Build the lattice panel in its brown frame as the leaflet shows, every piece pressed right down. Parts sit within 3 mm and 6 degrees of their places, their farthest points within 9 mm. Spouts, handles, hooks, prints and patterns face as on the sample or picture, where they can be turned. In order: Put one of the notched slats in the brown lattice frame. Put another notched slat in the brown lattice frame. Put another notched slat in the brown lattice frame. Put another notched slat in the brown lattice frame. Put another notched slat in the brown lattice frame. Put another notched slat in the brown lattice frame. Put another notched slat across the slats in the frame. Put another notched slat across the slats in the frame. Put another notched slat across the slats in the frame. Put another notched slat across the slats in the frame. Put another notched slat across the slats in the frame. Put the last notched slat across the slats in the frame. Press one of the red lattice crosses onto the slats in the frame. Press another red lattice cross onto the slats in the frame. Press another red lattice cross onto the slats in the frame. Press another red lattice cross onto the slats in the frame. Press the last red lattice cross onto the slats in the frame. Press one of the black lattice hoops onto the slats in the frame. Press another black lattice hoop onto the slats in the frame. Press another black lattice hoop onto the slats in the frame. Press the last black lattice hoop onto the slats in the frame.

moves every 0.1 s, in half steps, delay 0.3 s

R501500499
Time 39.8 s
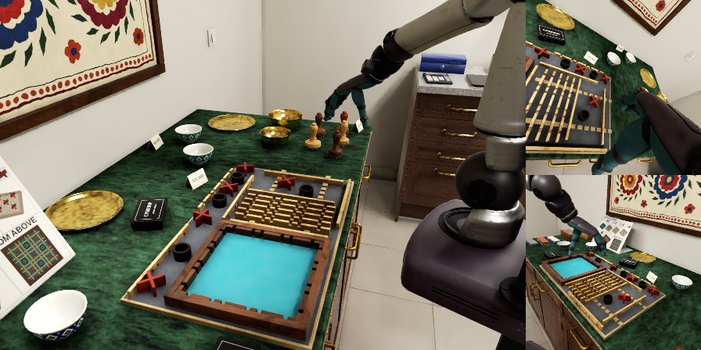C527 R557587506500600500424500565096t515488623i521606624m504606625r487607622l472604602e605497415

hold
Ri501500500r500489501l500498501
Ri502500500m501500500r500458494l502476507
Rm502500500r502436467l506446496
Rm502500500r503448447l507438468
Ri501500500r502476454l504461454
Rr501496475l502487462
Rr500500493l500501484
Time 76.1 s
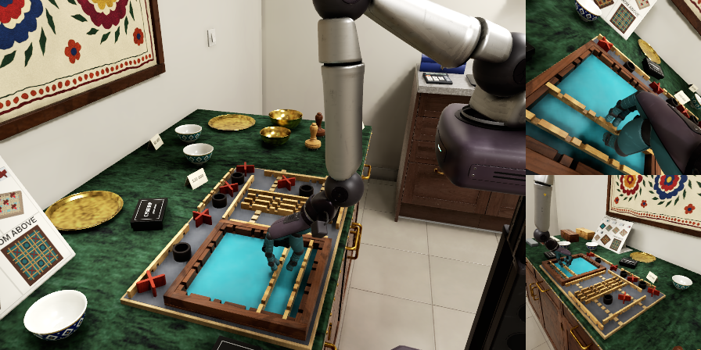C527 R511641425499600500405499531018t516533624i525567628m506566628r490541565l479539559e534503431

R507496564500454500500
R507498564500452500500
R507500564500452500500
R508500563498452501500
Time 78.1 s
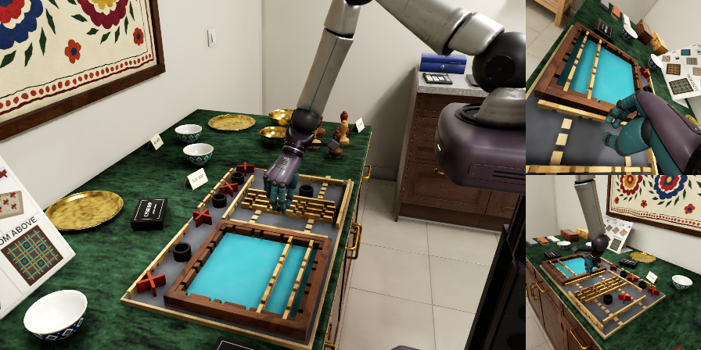C527 R515636478500600500442500418013t516533624i524562626m506561626r490541566l479539559e554501490

R507526542500480500500
R505524524500490500500
hold
hold
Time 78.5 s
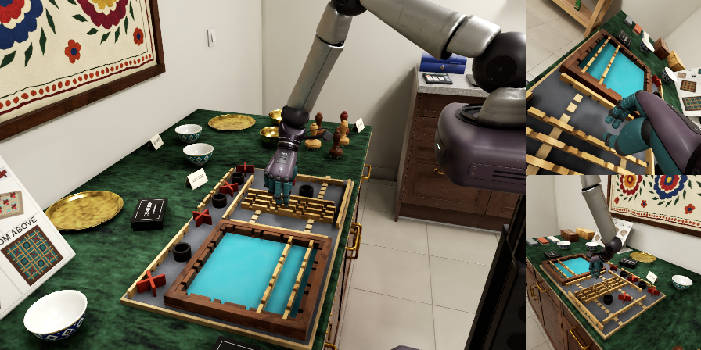C527 R516638489500600500464500407013t516533624i524562626m506561626r490541566l479539559e551507490

hold
R500500500
hold
R499504498e502506506
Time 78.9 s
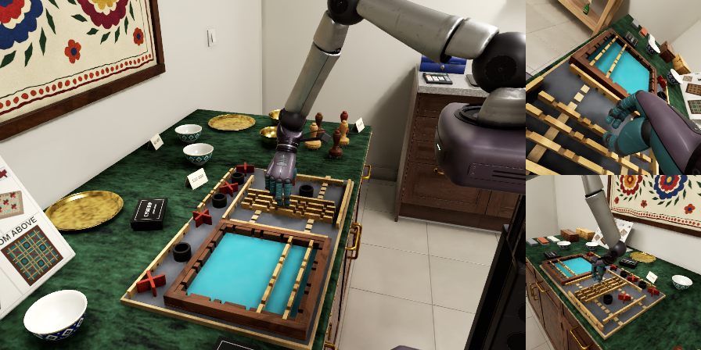C527 R516641492500600500468500405013t516533624i524562626m506561626r490541566l479539559e550511491

R500520496e498520507
R500534496e497532510
R501540497
R501532497
hold
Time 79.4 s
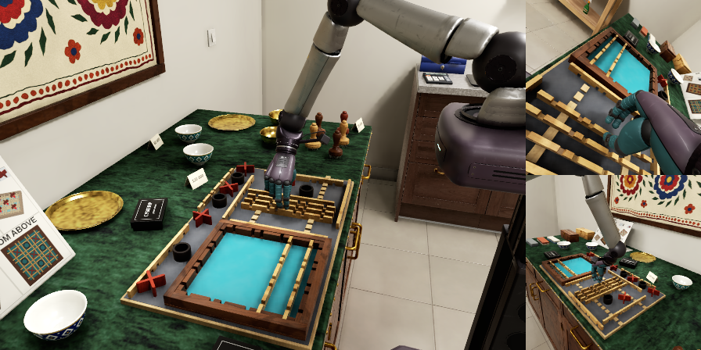C527 R516643491500600500468500405013t516533624i524562626m506561626r490541566l479539559e550512491

R502508499
hold
hold
hold
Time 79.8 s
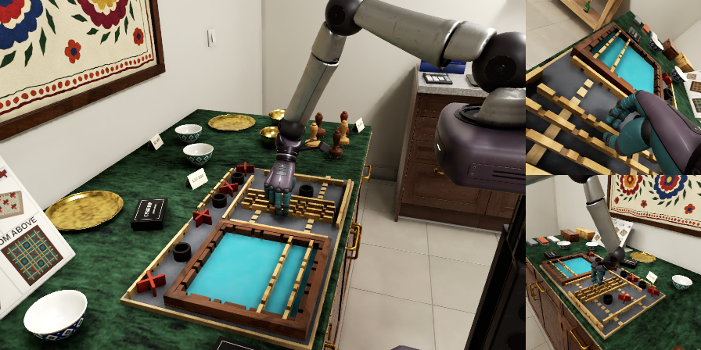C527 R516648491500600500468500405013t516533624i524562626m506561626r490541566l479539559e549517492

hold
hold
R501498497
hold
R501498497
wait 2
Rt499504500i500494500m500494500
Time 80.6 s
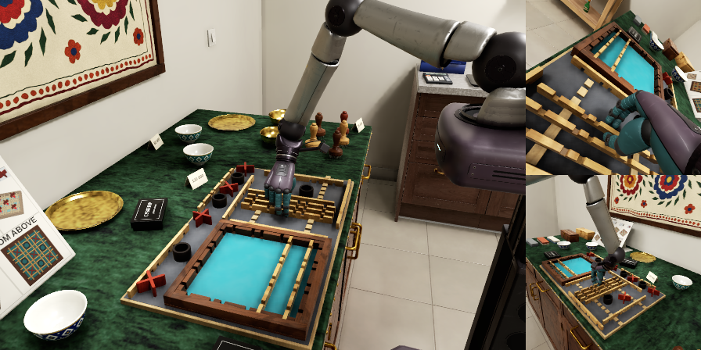C527 R516648491500600500468500405013t516533624i524562626m506561626r490541566l479539559e549517492

hold
Rt500504500i500494500m500494500
Ri500494500m500494500
Ri500497499m500498499
Rt501509497i499496498m499496497r500500499l500500499
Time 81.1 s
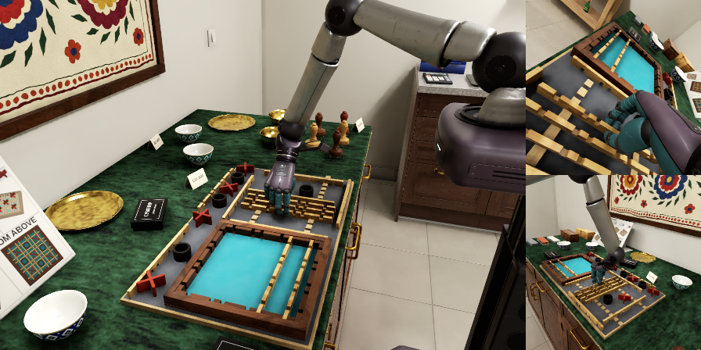C527 R516648491500600500468500405007t515535624i524558626m506557626r490541566l479539559e549517492

Rt501517494i498495497m499494496r500500497l500500497
Rt502519493i498493497m499493496l501500497
R502494499i498492497m500492496r500500497
R502484499r500500497l501501497
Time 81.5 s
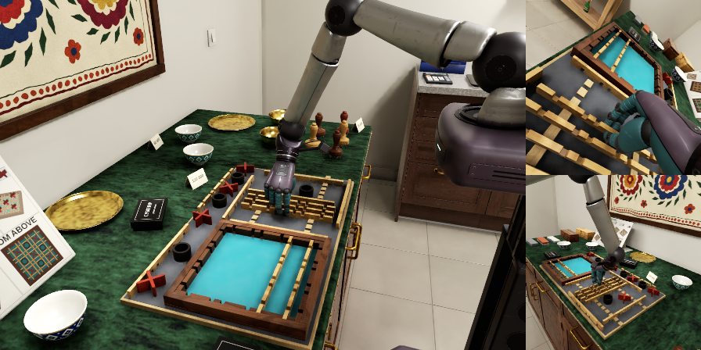C527 R516648491500600500468500405004t515536625i524555625m506555625r490541565l479539559e549517492

R502466499
R502442499r500500497
R500426494500502500500r500500497l500500498
R497424474500510500500e513426478
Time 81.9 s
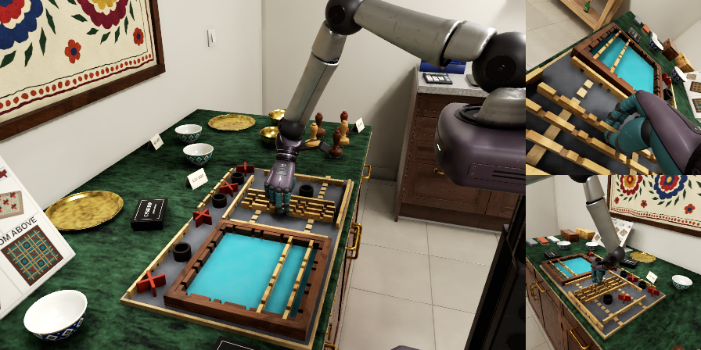C527 R516647491500600500468500405003t515537624i524555625m507555625r490541561l479540555e549517492

R492434456500520500500e515430477
R489454440500532500500r500501498l500501498e515442482
R487472437500542500500e514454486
R486486435500546500500e515466494
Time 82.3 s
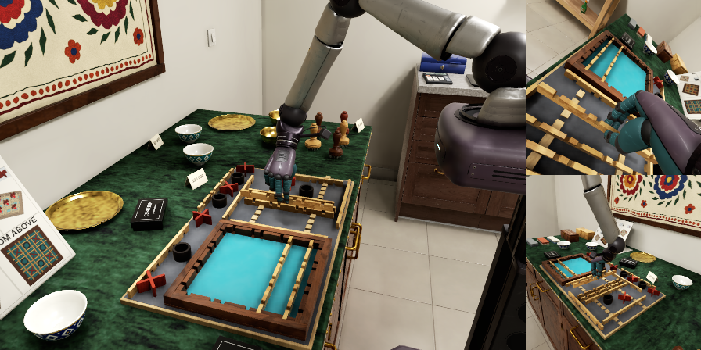C527 R515637490500600500466500406003t515537624i524555625m507555625r490540559l479540553e551507490

R487494437500548500500r499501499l500501499
R490498438500548500500
R490498438501548502500
R490498440501548502500
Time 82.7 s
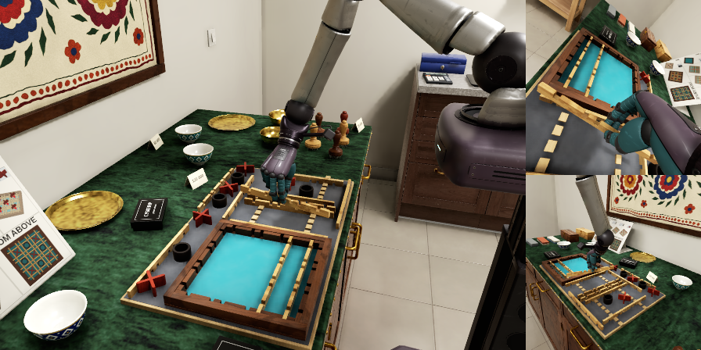C527 R513631478500600500444500417003t515537624i524555625m507555625r490541557l478541551e553498487

R489498440501548502500
R492498443500544500500e513506519
R494498445499540498500e476494470
R494498445499540498500
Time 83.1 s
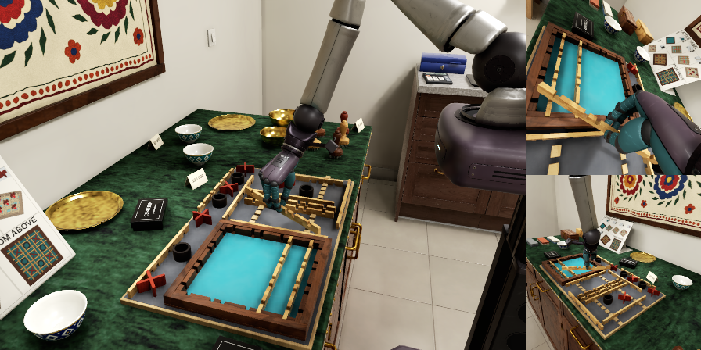C527 R510631469499600501426500433003t515537624i524555625m507555625r490542556l478542551e557496490

R489500442500542500500
R487500443503546501500
R487498443503550501500
R487498443503550501500
